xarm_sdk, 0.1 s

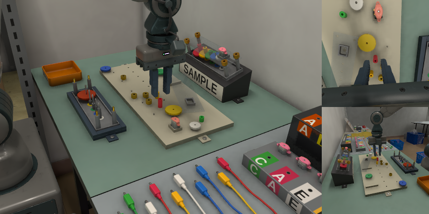R 458 -74 883, 0 0 -100, -100 0 0, 23. Camera 112 -695 1275, 41 74 -53, 88 -48 1
arm.set_servo_cartesian([458.0, -74.1, 883.4, 180.0, -0.1, -90.0])
arm.set_gripper_position(176)

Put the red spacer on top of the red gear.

arm.set_servo_cartesian([458.1, -72.9, 867.7, 179.9, 0.0, -90.0])
